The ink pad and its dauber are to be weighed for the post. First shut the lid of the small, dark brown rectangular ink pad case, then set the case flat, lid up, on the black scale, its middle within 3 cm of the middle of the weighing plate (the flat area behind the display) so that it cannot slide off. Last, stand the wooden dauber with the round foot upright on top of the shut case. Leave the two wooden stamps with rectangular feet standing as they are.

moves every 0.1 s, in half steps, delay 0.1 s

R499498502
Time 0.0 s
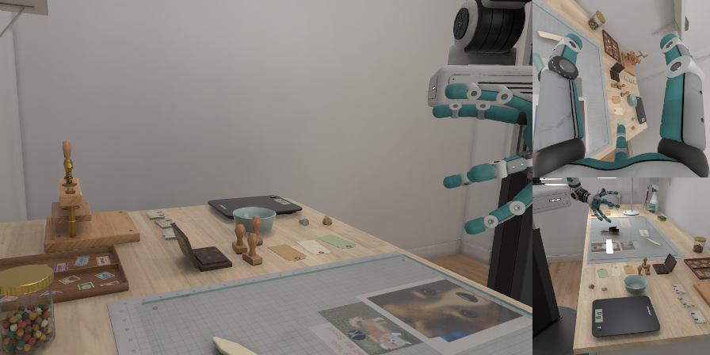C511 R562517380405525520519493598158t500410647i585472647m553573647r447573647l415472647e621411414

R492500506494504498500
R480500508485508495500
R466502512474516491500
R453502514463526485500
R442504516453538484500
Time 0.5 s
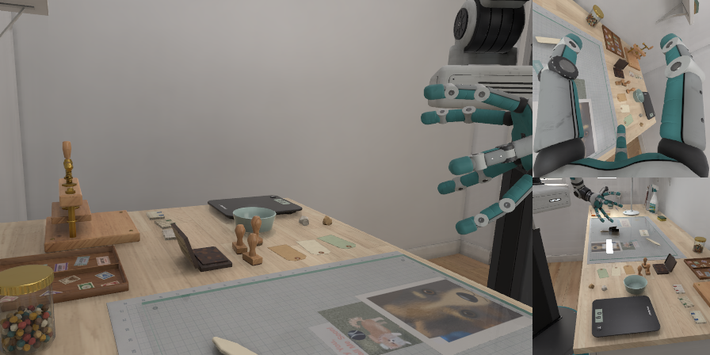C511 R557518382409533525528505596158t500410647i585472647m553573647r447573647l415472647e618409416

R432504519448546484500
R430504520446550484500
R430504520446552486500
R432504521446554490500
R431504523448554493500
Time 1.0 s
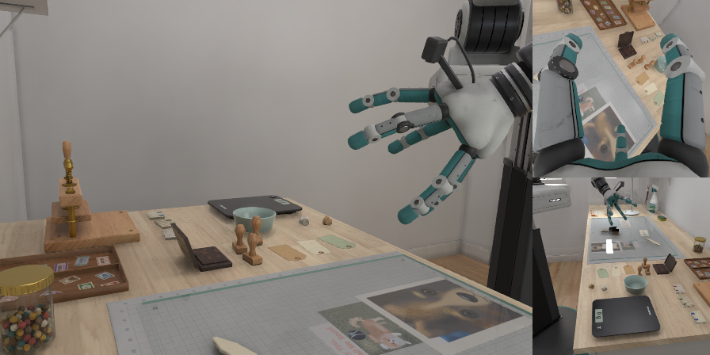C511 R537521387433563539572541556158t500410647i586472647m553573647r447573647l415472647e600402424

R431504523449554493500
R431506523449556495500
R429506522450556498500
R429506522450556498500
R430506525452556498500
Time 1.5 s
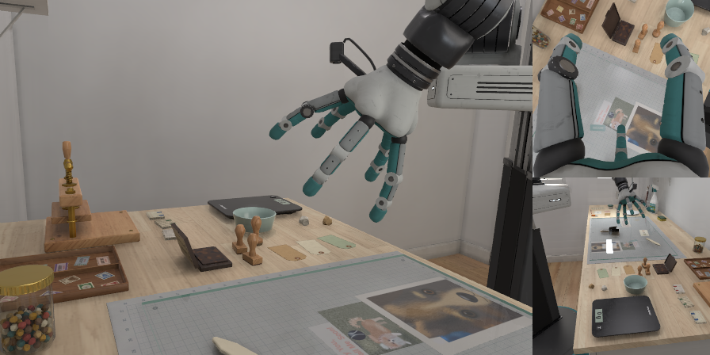C511 R521523392454582535587550497158t500410647i586472647m553573647r447573647l415472647e588399431

R430506525453558501500
R430506525453560501500
R430506525453560503500
R430506525454558503500
R430508525454558503500
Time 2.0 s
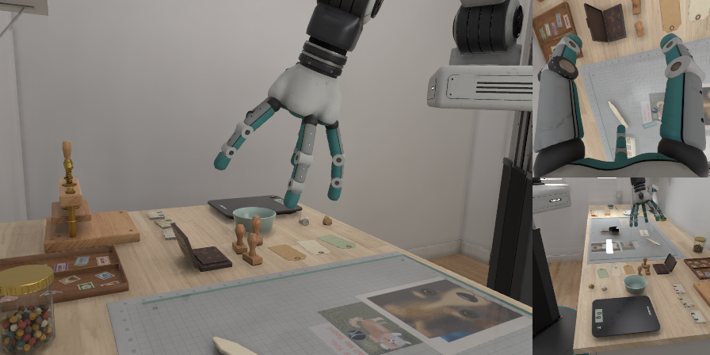C511 R500526397469594514562531428158t500410647i586472647m553573647r447573647l415472647e573399443

R430508525456560504500
R430508527456562504500
R430508527456562504500
R428506526456560506500
R428508526458560507500
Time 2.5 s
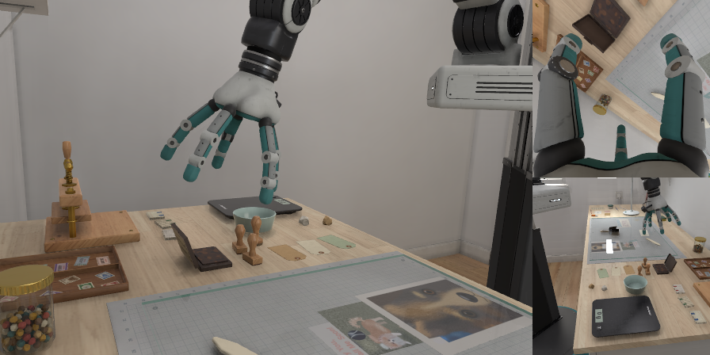C511 R482529402469595495515500401158t500410647i586472647m553573647r447573647l415472647e565401449

R430508525458560505500
R433508523460556505500
R437508523462552506500
R442506522466548507500
R445506519468546506500
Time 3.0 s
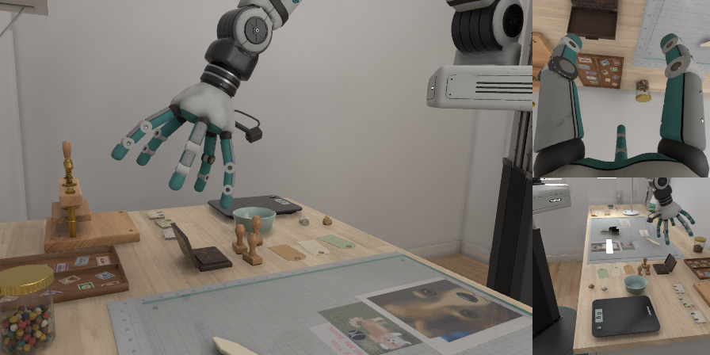C511 R462532408458589480465464414158t500410647i586472647m553573647r447573647l415472647e556407456

R452506517470540507500
R454506516473536505500
R459504515475534506500
R461504516475532506500
R461502516475530506500
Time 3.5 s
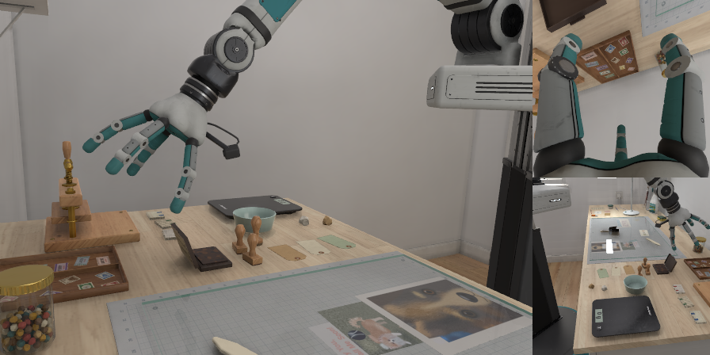C511 R448533412446580475440443444158t500410647i586472647m553573647r447573647l415472647e551413458

R461504514477528505500
R466502512479524506500
R477502511484520505500
R487498508489512502500
hold
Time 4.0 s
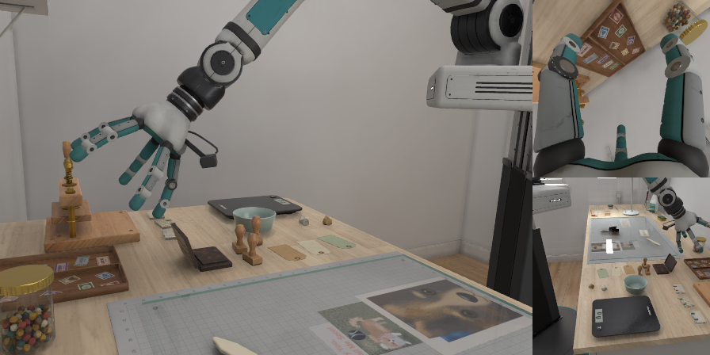C511 R439535414437574474433432470158t500410647i586472647m553573647r447573647l415472647e547418460

hold
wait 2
R504506501501498498500
R504514501502498494500
R503518503502500494500
R503518503502500494500
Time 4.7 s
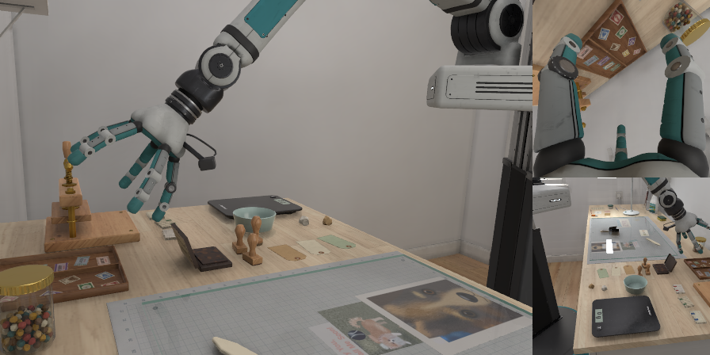C511 R439537414439575474431434471158t500410647i586472647m553573647r447573647l415472647e546421459

R503520503502500494500
R505522504503500492500
R511530506503500491500
R518526508503500491500
R524502510
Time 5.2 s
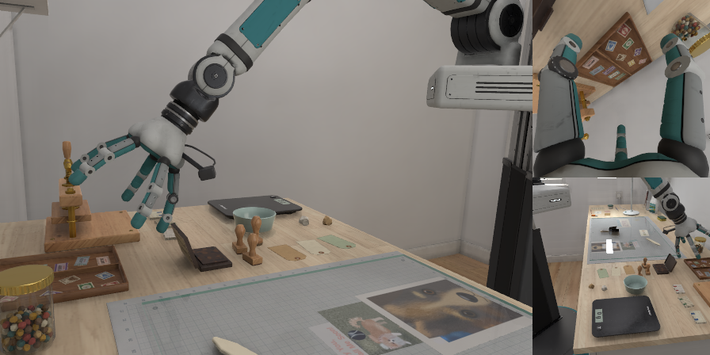C511 R440544415444580476427439469158t500410647i586472647m553573647r447573647l415472647e545425459

R529484514
R531480515499500502500
R532486517499500504500
R536492519497500508500
R542498521496500511500
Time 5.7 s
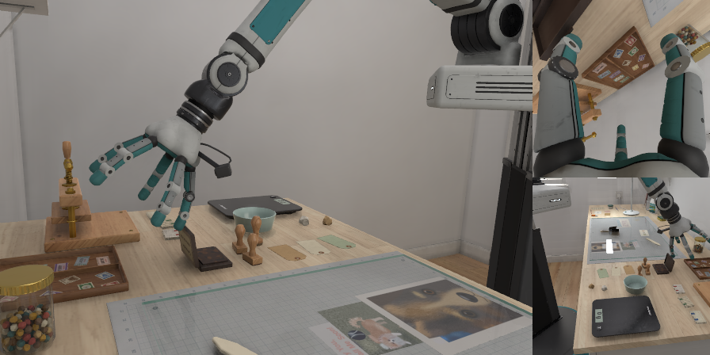C511 R447542418445580477426440469158t500410647i586472647m553573647r447573647l415472647e547418460

R547508523494500513500
R547516523494500511500
R542524521
R533528515499500504500
R524528510
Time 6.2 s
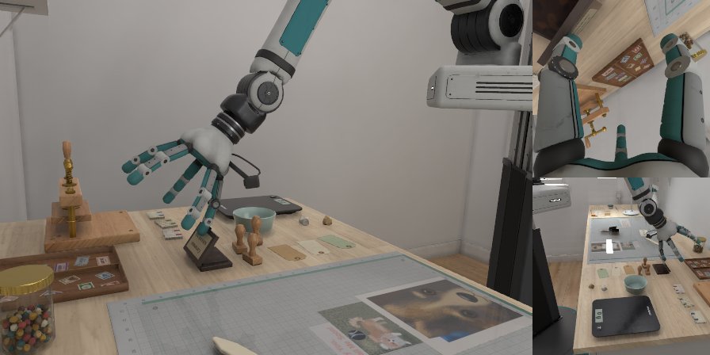C511 R459546424438574474432432471158t500410647i586472647m553573647r447573647l415472647e549414461

R518522508
R513514506
R507510504
R504508501
R504506501
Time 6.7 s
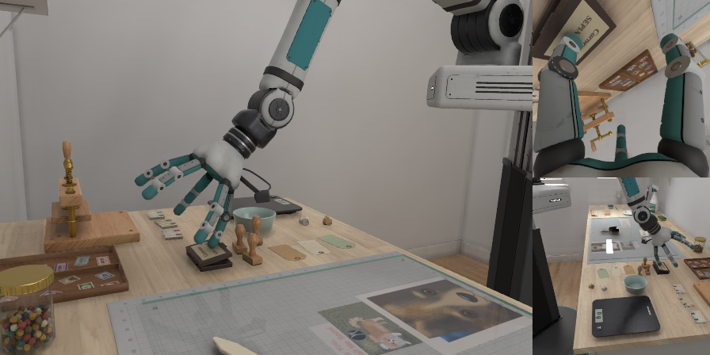C511 R462551425437573474433432472158t500410647i586472647m553573647r447573647l415472647e548416461

R504504501
R503504503
hold
R504500501
hold
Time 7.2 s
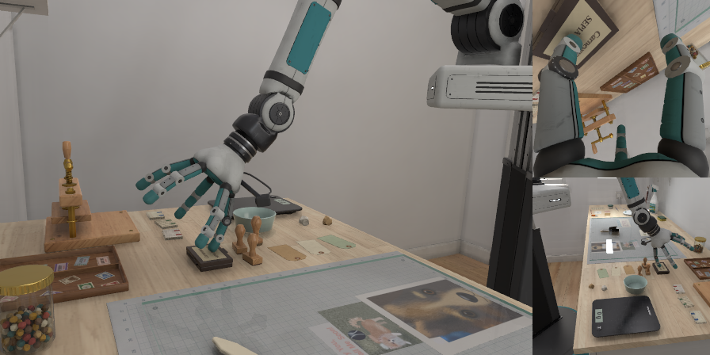C511 R462553425437573474432432472158t500411647i586472647m553573647r447573647l415472647e547418461

hold
R504482501502500494500t500502500i497501500m498498500r502498500l503501500
R506470502506500487500t500505500i494502500m496495500r504495500l506502500
R508480503509498480500t500509500i492503500m495493500r505493500l508503500
R511504506512498472500t500510500i491503500m495492500r505492500l509503500
R510514508515500469500t500509500i490503500m494492500r506492500l509503500
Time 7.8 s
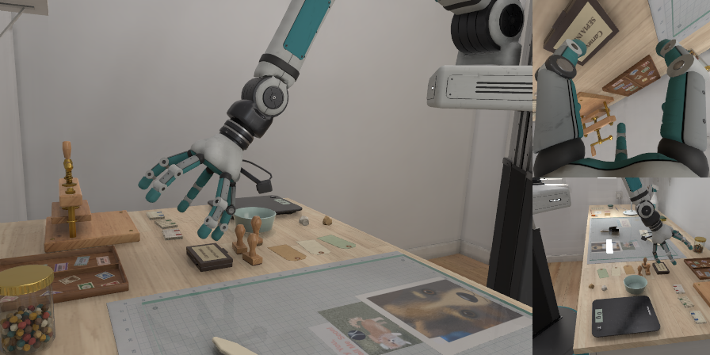C511 R464550426446581477425442468147t500419647i578475647m548566647r452566647l422475647e549414461

R511516504514498467500t500506500i490503500m494492500r506492500l510503500
R512516502514498467500t500505500i490503500m494491500r506491500l510503500
R511518504514498467500t500505500i490503500m494491500r506491500l510503500
R511518506515498467500t500506500i491503500m494492500r506492500l509503500
R511518504514498467500t500507500i496501500m498497500r502497500l504501500
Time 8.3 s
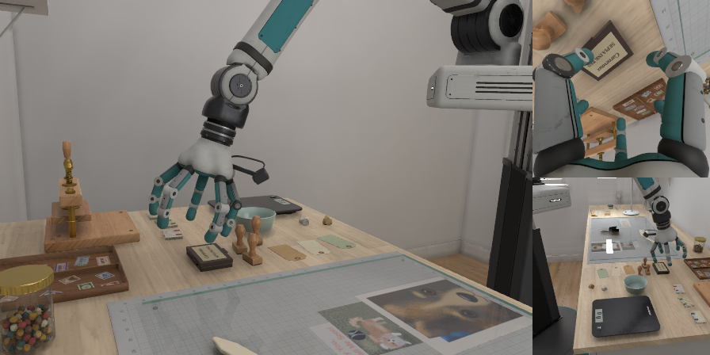C511 R467556427474596489413472460118t500429647i562480647m539553647r461553647l437480647e547419460

R511516504512498470500t500508500i497501500m498498500r502498500l503501500
R511516504511498474500t500499500i495502500m497496500r503496500l505502500
R509512503509498480500t500507499i483506498m489485498r511485498l517506498
R506506502505498485500t500500499i500500499m500500499r500500499l500500499
R504502501503500492500t500503499i505498500m503504500r497504500l495498500
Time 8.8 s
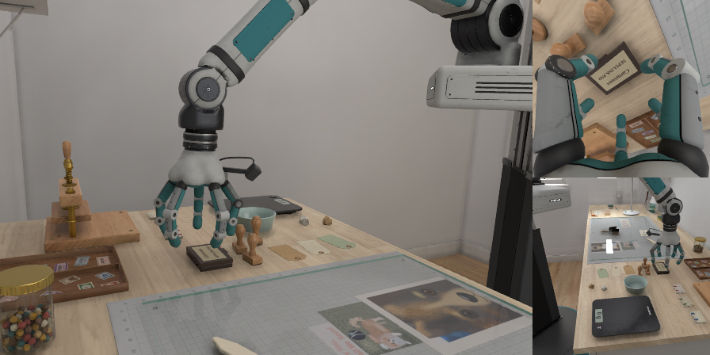C511 R470561428498600499410498457095t500438647i550484646m531542646r469542646l450484646e543430458

hold
hold
Ri501500500l499500500
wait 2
R504496501
R503494503
R503494503
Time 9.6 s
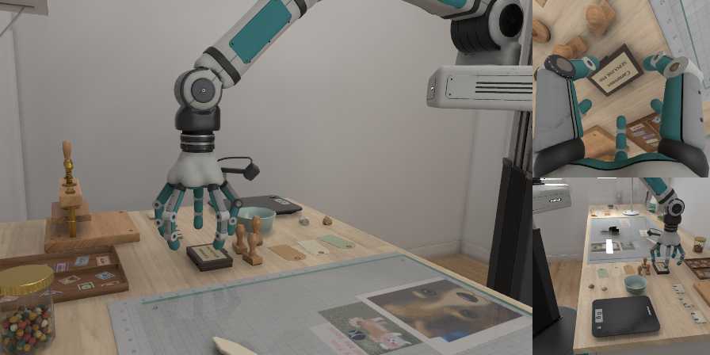C511 R470561428500600500410500457106t500439646i558481647m536549647r464549647l442481647e542432458

hold
hold
hold
Rt500516501m506508500r494508500
Rt500507504m508511499r492511499
Rt500510503m508511498r492511498
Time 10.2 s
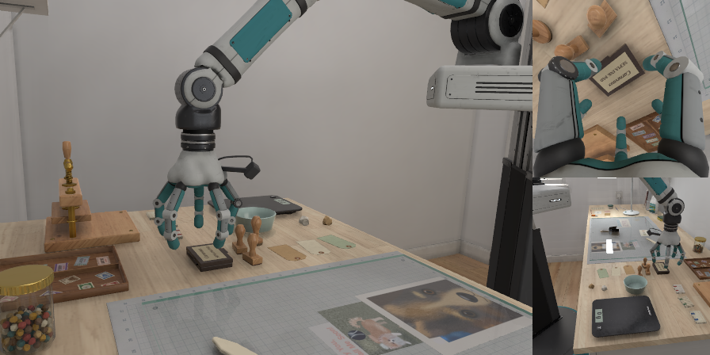C511 R470561428500600500410500457107t500447647i558481647m539553647r461553647l442481647e543432458

Rt500518498m506508499r494508499
Rt500523496m504506500r496506500
Rt500521495m503504500r497504500
Rt500518495m503504500r497504500
Rt500516495m503504500r497504500
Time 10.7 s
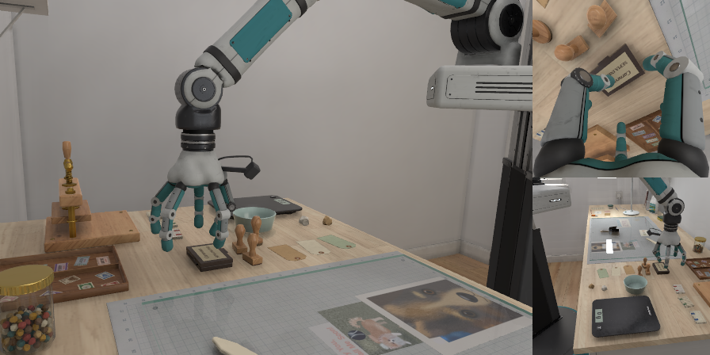C511 R470561428500600500410500457108t500473645i558481647m547564646r453564646l442481647e543432458

Rt500515494m503504499r497504499
Rt500515494m503504499r497504499
Rt500514494m503504499r497504499
Rt500513493
R504500501t500513492m502503500r498503500
